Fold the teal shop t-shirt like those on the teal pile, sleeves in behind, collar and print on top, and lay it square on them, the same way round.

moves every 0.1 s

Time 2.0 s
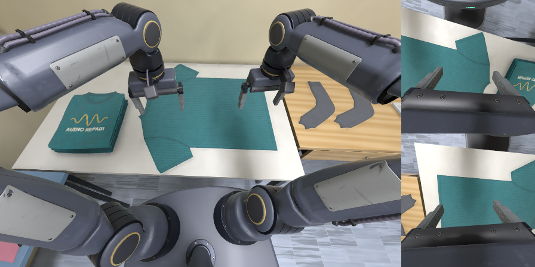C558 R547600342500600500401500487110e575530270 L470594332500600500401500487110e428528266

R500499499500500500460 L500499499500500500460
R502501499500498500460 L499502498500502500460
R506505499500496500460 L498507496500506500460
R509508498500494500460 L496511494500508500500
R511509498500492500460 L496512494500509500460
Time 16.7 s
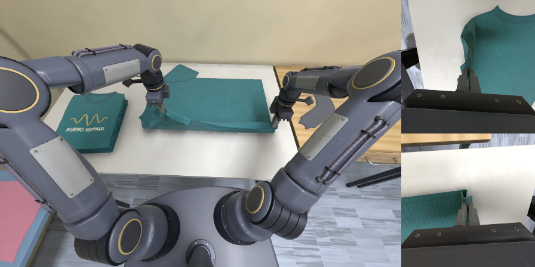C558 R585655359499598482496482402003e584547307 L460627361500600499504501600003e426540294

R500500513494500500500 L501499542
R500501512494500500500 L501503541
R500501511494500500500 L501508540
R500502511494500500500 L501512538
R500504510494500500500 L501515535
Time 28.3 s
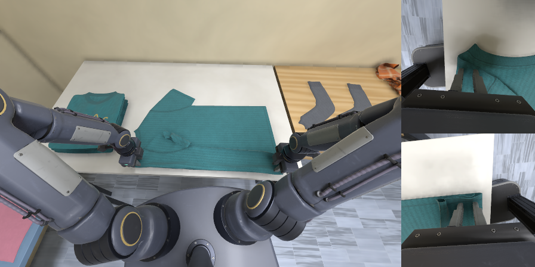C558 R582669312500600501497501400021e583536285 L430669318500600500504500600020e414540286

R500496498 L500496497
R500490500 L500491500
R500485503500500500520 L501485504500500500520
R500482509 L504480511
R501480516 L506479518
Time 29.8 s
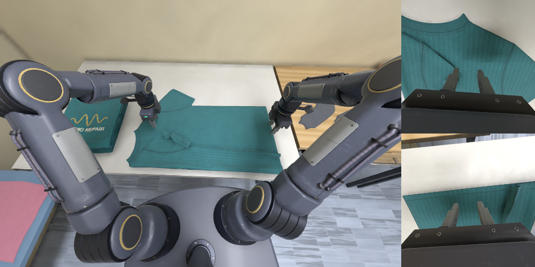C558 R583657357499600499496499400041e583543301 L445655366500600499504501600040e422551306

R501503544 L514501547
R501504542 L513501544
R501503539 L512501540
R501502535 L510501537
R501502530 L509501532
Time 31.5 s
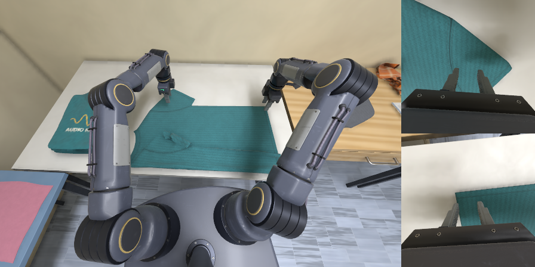C558 R584660393499600500496500400041e582563324 L456657402500600500504500600040e439579328

R496499501 L496499498 B500499498
R493499501500499499500 L492499497500499500500 B500499495
R491499502500498499500 L490499496500498500500 B500498493
R487499503500498500500 L486499495500498500500 B501497491
R484499505500498501500 L483499494500498500500 B501496489
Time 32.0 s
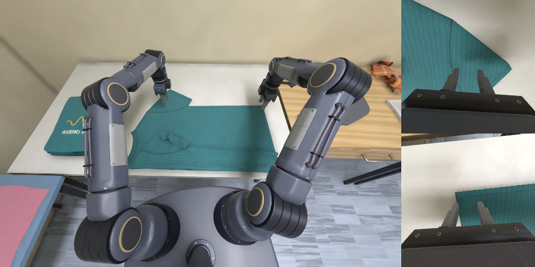C558 R579660394500600500499500400041e579563326 L451657401500600500501500600040e435578327

R481499506500497500500 L481500493500497500500 B500496487
R478498506500497500500 L478499492500497500500 B500495485
R476498505500497500500 L476498490500497500500 B501495483
R474499507501496500500 L474500490500496500500 B501494481
R472500507501496500500 L473500489500496500500 B501494480
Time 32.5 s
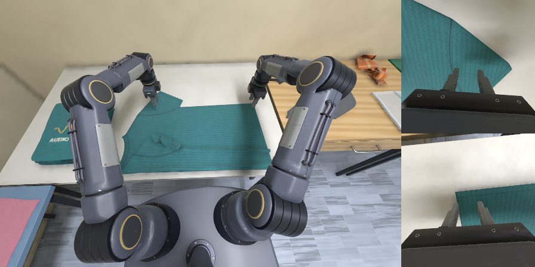C558 R566660398500600500506500400041e573564329 L438657397500600500494500600040e427573323

R471499507500496500500 L471499488500496500500 B501493480
R469499507500496500500 L469499487500496500500 B501493479
R468499506500495500500 L469499486500495500500 B501493477
R468499505500495500500 L469499486501495500500 B501493477
R466499505500496500500 L468499485500495500500 B501493476
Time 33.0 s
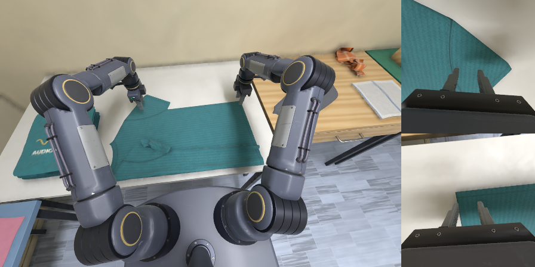C558 R549660402500600500514500401041e565566333 L421657390500600500486500599040e417568317

R466500505500496500500 L469499484500496500500 B501493476
R468499504500495500500 L471499484500496500500 B501493477
R468499503500495500500 L470499483500495500500 B501492478
R470499503501496500500 L473499484500496500500 B500493479
R470499502501496500500 L474499484500496500500 B500493479
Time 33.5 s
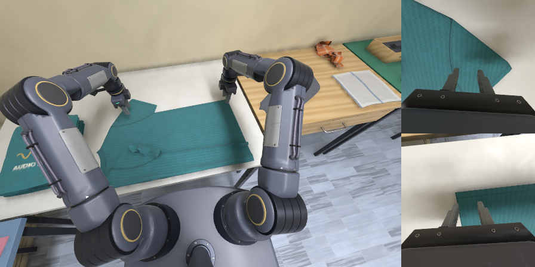C558 R531660405500600500522500403041e555569337 L406657381500600500478500598040e409564310

R471499501500496500500 L475499484500496500500 B501494480
R474500501500496501500 L477500486500496500500 B501494482
R477500502500497501500 L480500487500497500500 B501495483
R480499500500497500500 L482499486500497500500 B501495485
R482499500500497500500 L484499488500497500500 B501496487
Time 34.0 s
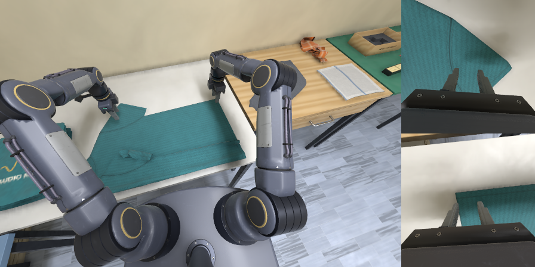C558 R518660406500600500529500404041e548572339 L394657374500600500471500596040e404562305

R485500499500498500500 L487499491 B500497489
R488499499 L491499493500499500500 B500497491
R491499499501499500500 L493499494500499500500 B500498493
R495499500 L496499496500499500500 B500499496
R497499499500499500500 L498499497
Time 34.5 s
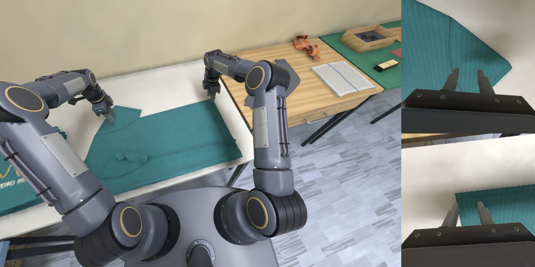C558 R513660406500600500531500405041e545573339 L390657371500600500469500595040e402561303

hold
hold
hold
R501500499 L500499502
R501501499 L499499505
R500504499 L497500511
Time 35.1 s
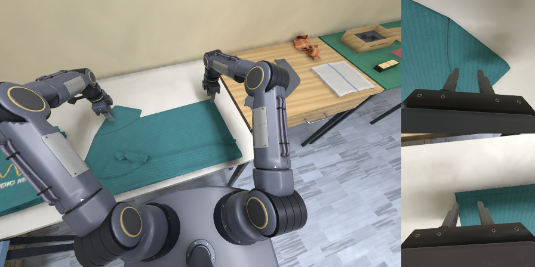C558 R513660406500600500531500405041e545573339 L389657373500600500469500595040e402562304

R500506499 L496501515
R501507500 L494502520
R501508500 L493503524
R500509499 L493505525
R500510499 L493507525
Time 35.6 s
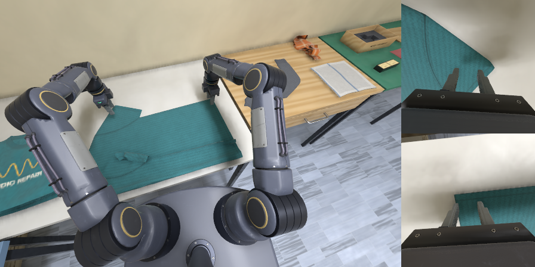C558 R512665406500600500531500405041e544576340 L385659385501600500469501595040e403573312

R501509499 L493512522
R501508500 L495517517
R501507499 L497518509
R501506499 L499517503
R500504499 L500512500
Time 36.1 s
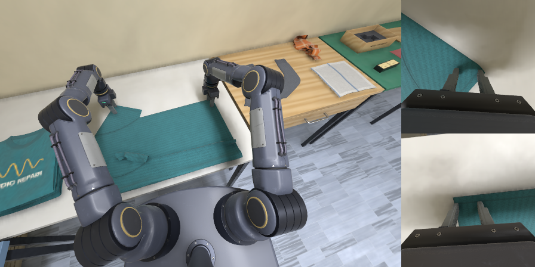C558 R513669406500600500531500405041e544578341 L383669392501600500469500595040e405588320

R500503499 L501508499
hold
L501503499500500501500
hold
hold
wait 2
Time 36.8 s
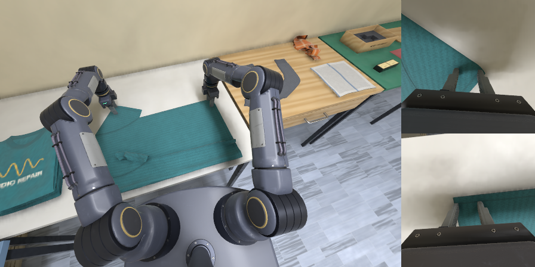C558 R512669407500600500531500405041e544579342 L383669393500600500469500595040e405589320

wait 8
R501503498500500500493 L501503498500500500493
R501503496500500500490 L501503497500500500490
R502503495 L502503496
R502503495 L502503495
R502503495 L502503494
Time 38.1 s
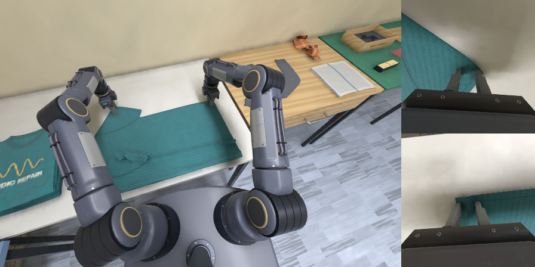C558 R513669405500600500531500405031e544578342 L383669392500600500469500595030e405587320

R501504496501500500490 L502503495500500500490
R502504495 L502503495
R502503496500500500492 L502503496500499500492
R502504495 L502503495
R501504496500500500496 L502503495500500500497
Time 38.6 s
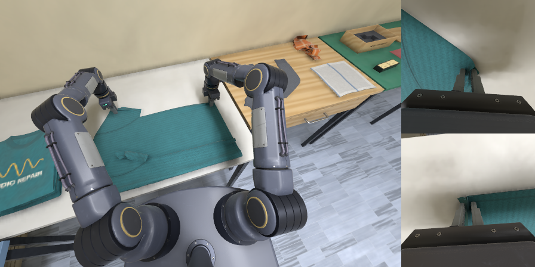C558 R513669404500600500531500405010e545576341 L384669390499600501468499595011e404585318

R502504495 L502503495
R502504496500500500497 L502503495499500499497
R502504495 L502503494
R502504495 L501503495499500500495
L501503496
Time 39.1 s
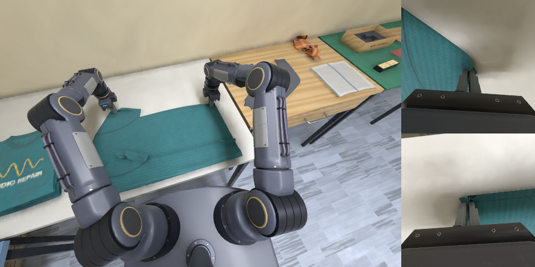C558 R514669403500600501531501405005e546574340 L384669389500600500469500595004e404583317

hold
hold
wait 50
R502499497 L502494496
R502494496 L502484495
R501491497 L502476495
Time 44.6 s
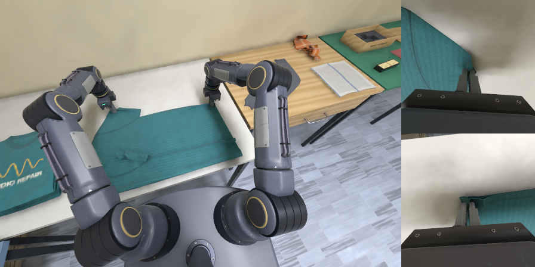C558 R514667402500600500531500405005e546573339 L384665387500600500469500595004e404580316

R501491497 L503475494
R501491497 L504475493
R502490497 L504474492
R502490496501500501500 L504473489501500500500
R502491494502500501500 L505473486502500500500
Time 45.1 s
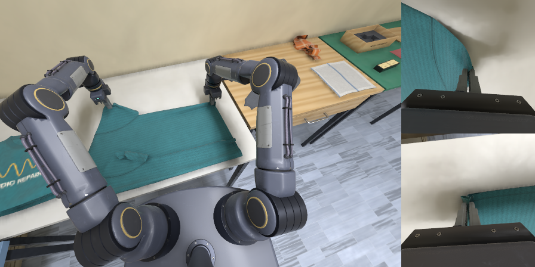C558 R514663400499600501531501405005e548570337 L386651383500600501469499595004e404570311

R503490494505500501500 L506472483503500501500
R503490493507500502500 L507472481504500502500
R503490492508500503500 L508474478504500502500
R503491491508500503500 L509474476505500501500
R504491490508500503500 L510476473505500501500
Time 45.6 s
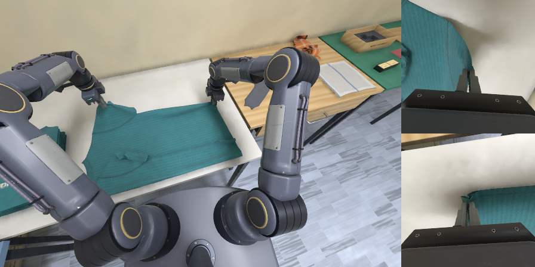C558 R516658397496599513531514406005e552559331 L390638373497600508469491595004e405552296

R504492489508500503500 L510479470505500502500
R504493488509500503500 L511481468505500502500
R504493488509500503500 L512484466505500502500
R505494488509500503500 L512488464506500502500
R505496487509500503500 L512492463506500501500
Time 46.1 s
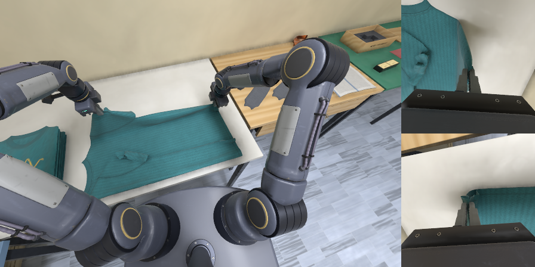C558 R518654390490594531529533410005e557550322 L396628354493598520469479593004e409538274

R505498486510500503500 L513497462505500501500
R505500487510500503500 L513502463505500502500
R504502487509500503500 L513509464506500502500
R504503487509500503500 L511515468506500502500
R504505488509500503500 L510519470505500502500
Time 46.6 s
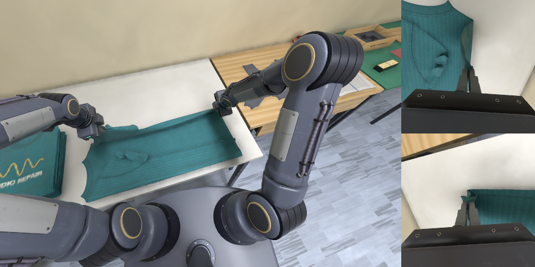C558 R520656384484587548527550418005e552542315 L403633335489595530470468590004e414531255

R503507489508500503500 L509520472505500502500
R502509489507500503500 L508520476505500502500
R503507491508500502500e445505495 L507521478505500501500
R504505493509500502500e450510497 L507520480505500501500
R504504494509500502500e462512501 L506518481505500502500
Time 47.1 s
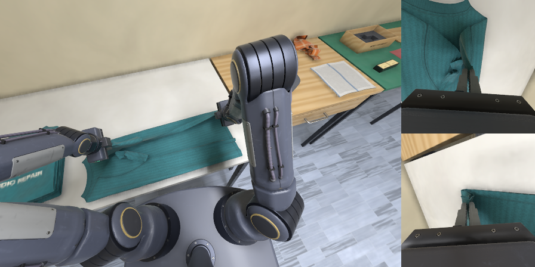C558 R522660379480578560524563426005e526543311 L407645323487591539471458586004e417530250

R504504496507500502500e474512503 L506515485504500502500
R502504497505500502500 L505511489503500501500
R502504497504501501500 L503509491502500501500
R502504496503501501500 L503510490502500501500
R501504497502500501500 L504512490
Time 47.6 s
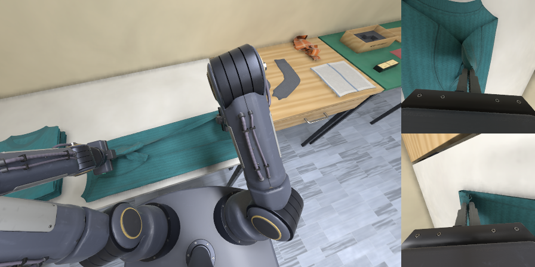C558 R522662377478572566522570432005e516548313 L409652317485589543472454584004e416531253

R502504497502500500500 L504513490
R502505497502500500500 L503513491501500501500e484507510
R501505497 L504515491
R501505497 L503515494501500500500
R502505497 L503515495
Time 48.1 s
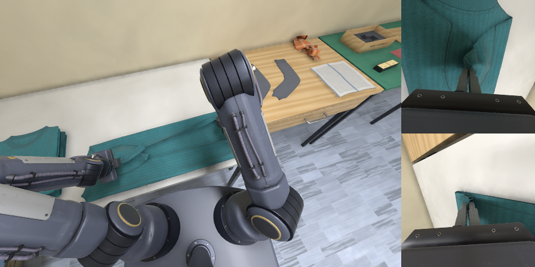C558 R523665376478571567522571433005e513552315 L411660313485588544472453584004e407535259

R501503499 L502510496501500500500
R501501499 L501504498
R501500499
hold
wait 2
L501499500
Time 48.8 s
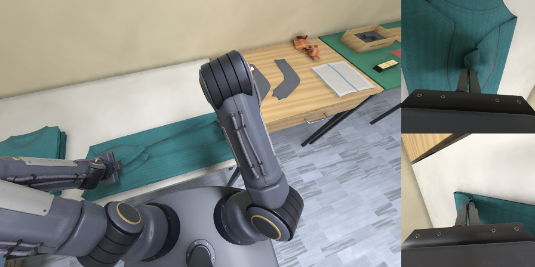C558 R523666376478571567522571433005e512553316 L411662312485588545472453584004e404538262

R502500500 L502499500
L502499500
R502500500
hold
hold
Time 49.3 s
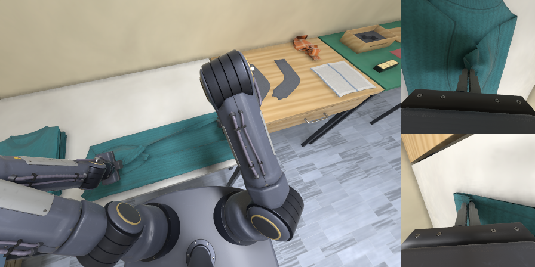C558 R524666376478571567522571433005e513553316 L411662312485588545472453584004e404538262

hold
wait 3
R500499499495500499507 L501500498498500499510
R500499498490500497513 L502501497496500499518
R501500497486500496500 L503502497493500498500
R501501496484500495517 L503503496490500497517
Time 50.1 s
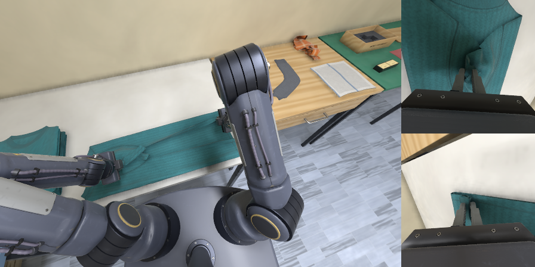C558 R523666376480578560524563426010e520547315 L412663312486590540472457586016e406537264

R502501496486500496500 L503502496491500497500
R503502496488500496500 L503502495492500497500
R502501496490500496500 L503502494492500498500
R503500497491500496500 L502502496493500498500
R504500495490500497500 L503502494493500498500e505500507
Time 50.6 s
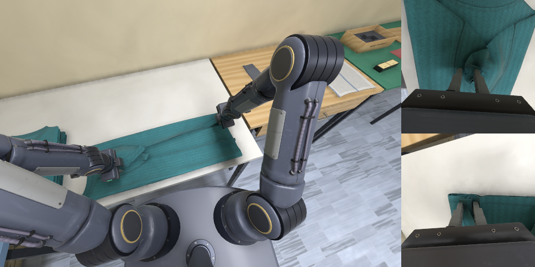C558 R524667374487591540528542414022e550545318 L413664310491596525470473592025e413534269

R503500493490500497500 L504502492493500498500e499501503
R502501491489499497500 L506502490492500497500e493503500
R502502488486499496500 L507503488490500496500e491505500
R504503484484500495500 L508503486490500496500
R505502482484500495500 L510502485490500497500
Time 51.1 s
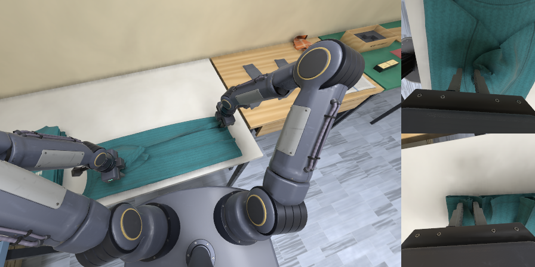C558 R526667369495599515531516406022e563550322 L416666304497600508469492595025e411535269

R505501482487500496500 L510501485492500497500
R505501483491500497500 L509499486496500498500
R505500484495500498504 L508497487499500500505
R505497485 L507493489
R505492487499500500510 L505489491500500500509
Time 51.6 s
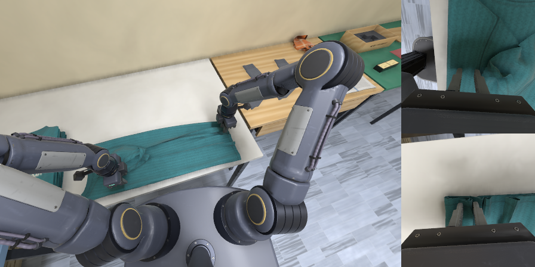C558 R529667360500600501532500405022e565551321 L420665297500600500469499595031e412534267

R504483490 L503484494
R502477493500500500508 L501480498500500500506
R501473497 L499478502
R500475499 L498480505
R500486499 L499489503
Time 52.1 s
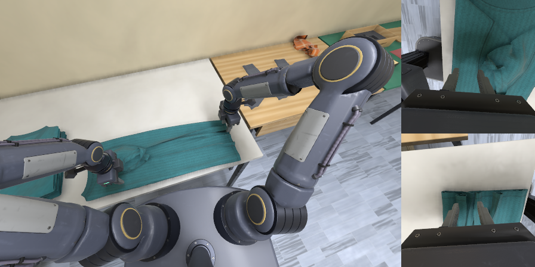C558 R530657358500600500532500405040e568544314 L421655297500600500469499595040e415531254

hold
hold
hold
hold
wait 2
R501499497500504500500 L501499500500492500504
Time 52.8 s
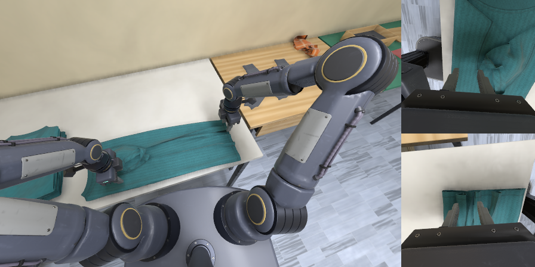C558 R530655357500600500531500405040e568544313 L420654298500600500467500594040e415531253

R501499495500507500500 L501499501500485500500
R502499493500509500500 L500499503500482500500
R502500491500510500500 L500499505500482500500
R502499491500511500500 L500499508500482500500
R502499490500512500500 L501498509500481500500
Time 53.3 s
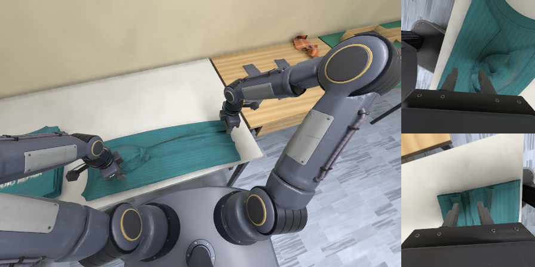C558 R530655354500600500512500401040e567542311 L421653301500600500437500578044e415531255

R502500489500513500500 L501498511500481500500
R502500489500513500500 L501498512500482500500
R502499489500514500500 L501498514500483500500
R503499488500515500500 L501498515501482500500
R503500487500516500500 L500498516501482500500
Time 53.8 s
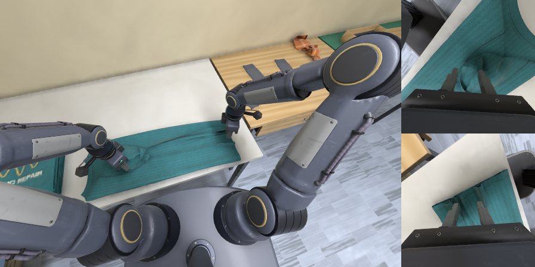C558 R532655348500600500485500401040e566539307 L421653309500600500414500551044e415532261

R503500487500516500500 L501499517500482500500
R503500486500517500500 L501499518500482500500
R503500486500517500500 L501500518500482500500
R502500486500517500500 L500501518500482500500
R503501486500517500500 L500504518500482500500
